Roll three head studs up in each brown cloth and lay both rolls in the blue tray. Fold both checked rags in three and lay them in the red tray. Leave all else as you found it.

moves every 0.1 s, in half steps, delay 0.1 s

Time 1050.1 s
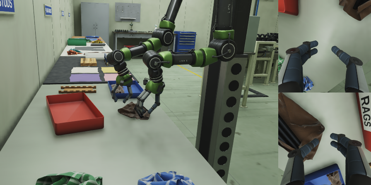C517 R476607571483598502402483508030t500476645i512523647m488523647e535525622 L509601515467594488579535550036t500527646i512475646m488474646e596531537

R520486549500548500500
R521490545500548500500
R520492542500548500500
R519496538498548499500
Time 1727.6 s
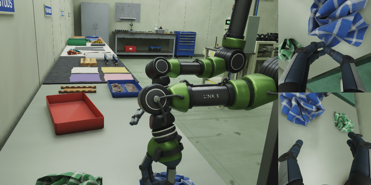C517 R511594444465570438419444483120t500431646i512568646m488568647e596538509 L512606387481597515577524440000t500505642i512493645m488498644e593533400

hold
Li500515493
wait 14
R504498506498502499500 L502490501503498503500
R506498513496504499500 L502478501508498509500
R510498522493508496500 L503462503514496515500
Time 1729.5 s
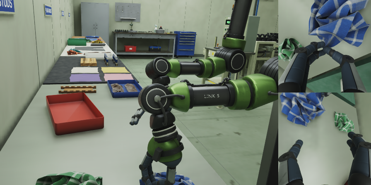C517 R511593444464570438419444484120t500431646i512568646m488568647e597538509 L512605387479597516577526441000t500505642i512493645m488497644e595533400

R511498529489510494500 L504448506518496521500
R514498534487512494500 L504438508522496524500
R513500536487512494500 L505434510521496526500
R513500536487512494500 L503434511523496526500m500510495
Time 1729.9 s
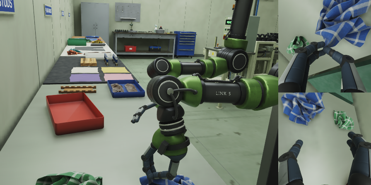C517 R513593449463567436416446492120t500431646i512568646m488568647e600539511 L512596389468591525574540446000t500505642i512493645m488497644e602535400

R513500536487512494500 L503434511523494526500
R513500536487514494500 L502436513523494526500
R512500533487514494500 L501436515521494526500
R514500534487514494500 L498436518520496523500
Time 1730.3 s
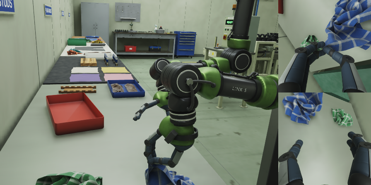C517 R515593454461564434414449501120t500431646i512568646m488568647e605539513 L511586391455583534569556454000t500505642i512493645m488498644e608537400

R513500532487512494500 L497436522518496523500
R513500532487512494500 L494436525517494520500
R513500532487512494500 L492436531517494520500
R513500530487514494500 L489436532515494520500
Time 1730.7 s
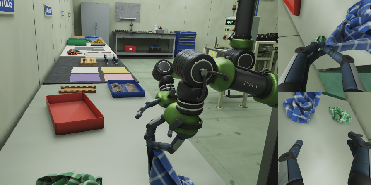C517 R516593459459561432413452511120t500431646i512568646m488568647e608539513 L510576394445573539563568462000t500505642i512493645m488498644e612538401

R513500530487514496500 L486436535514494521500
R514500528487514496500 L486438537514494521500
R512500527488514498500 L485438539516496522500
R512500527488514498500 L487440540517496520500
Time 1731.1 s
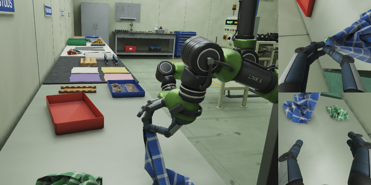C517 R518593463456558431413455519120t500431646i512568646m488568647e611538513 L508567399437565542557576468000t500504642i512493645m488498644e614538401

R512502527487514500500 L484440541517496520500
R513502525487514500500 L486442542515494520500
R513502525487514502500 L486444542512494521500
R513502523487514500500 L488444542512496521500
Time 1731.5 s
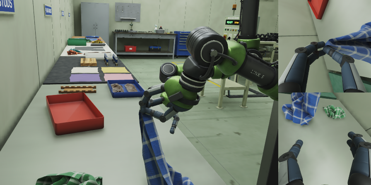C517 R519594467451553431414457529120t500431646i512568646m488568647e615538513 L505558406429554545549584476000t500504642i512493645m488498644e616538402

R513502523487514502500 L488446542510496520500
R511504523487516500500 L487446544510496520500
R513506523487516500500 L487446546510496520500
R511504523489516501500 L486448548511496518500
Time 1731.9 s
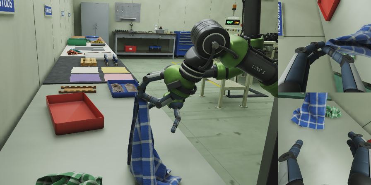C517 R521594471444548432417460539120t500431646i512568646m488568647e620537511 L502549413422543546539590482000t500504642i512493645m488499643e619538403

R512506521489514503500 L488448549511496518500
R512506521489514503500 L487450551509496518500
R512506521487514502500 L487450553508496520500
R513504519487514500500 L487450553508496520500
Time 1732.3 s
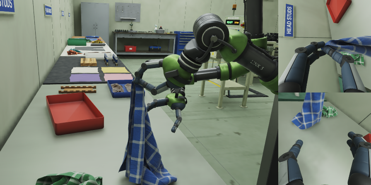C517 R522595474439543434421462548120t500431646i512568646m488568647e624537510 L500541421417533546531594488000t500504642i512493645m488499643e620538404

R511504518487514500500 L489452553510496520500
R510504514489512501500 L491458547509496518500
R506504513491510501500 L492468537508498513500
L496480524
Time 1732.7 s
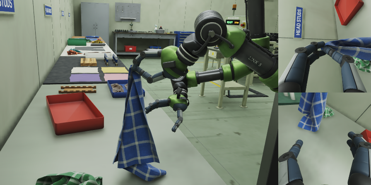C517 R524596477435539435424465555120t500431646i512568646m488568647e625536509 L498534428414524545523597492000t500504642i512493645m488499643e621539404

L498488512503500505500
hold
hold
hold
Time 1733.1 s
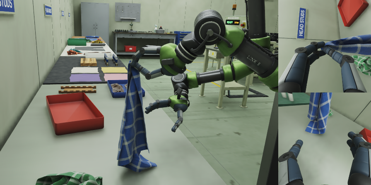C517 R524596478433538436425466557120t500431646i512568646m488568647e626536508 L497532430413520546520598494000t500504642i512493645m488499643e621539404

hold
hold
hold
hold
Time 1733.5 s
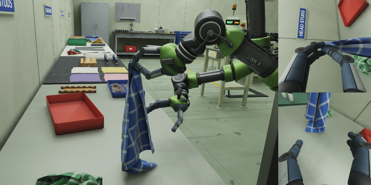C517 R524596478433538436425466557120t500431646i512568646m488568647e626536508 L497532430413520546520598494000t500504642i512493645m488499643e621539404

R503492499e502492501 L502492501e500494500
R504478499e502478501 L503478499e500478500
R504458501e503460499 L504458499e500462500
R504446501e502448501 L504446499e500450500
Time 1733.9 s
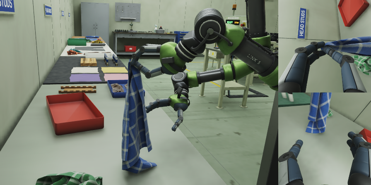C517 R524594477433538436425466557120t500431646i512568646m488568647e626533508 L497530430413520546520598494000t500504642i512493645m488499643e621536404

R502446501e500446500 L504446501e500444500
R502458501e500456500 L502458501e500456500
hold
hold
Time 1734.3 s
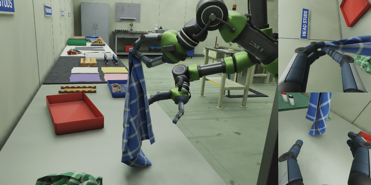C517 R524587478433538436425466557120t500431646i512568646m488568647e626526508 L497523430413520546520598494000t500504642i512493645m488499643e621529404

hold
hold
R503498499
hold
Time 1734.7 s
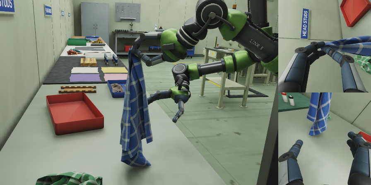C517 R524586478433538436425466557120t500431646i512568646m488568647e626526508 L497523430413520546520598494000t500504642i512493645m488499643e621529404

hold
hold
hold
hold
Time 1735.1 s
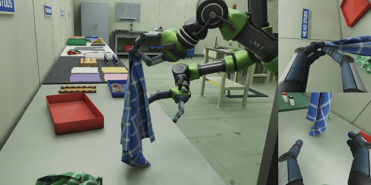C517 R524586477434538436425466557120t500431646i512568646m488568647e626526508 L497523430413520546520598494000t500504642i512493645m488499643e621529404

hold
hold
hold
hold
